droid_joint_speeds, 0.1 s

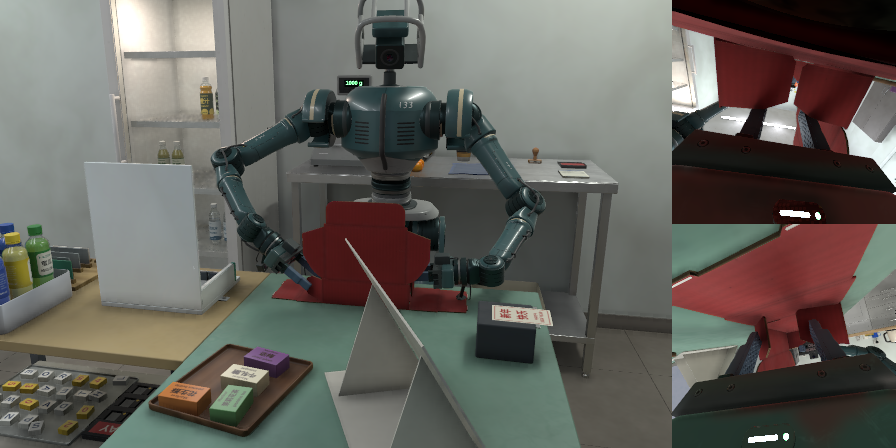R joints 56 49 -87 85 131 -39 96, 475 -124 37, 11 81 -58, -99 14 1, 68. L joints 29 37 -47 70 140 -67 72, 459 108 67, 3 -100 -9, 100 3 2, 43. Torso joints 430. Base. Camera 1801 267 559, -94 -23 -26, -24 97 -1

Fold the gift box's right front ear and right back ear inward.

[-0.01, -0.22, 0.11, -0.30, 0.08, -0.54, -0.40, 0.52, 0.00, 0.00, 0.00, 0.00, 0.00, 0.00, 0.00, 0.60, 0.000, 0.000, 0.000, 0.00]
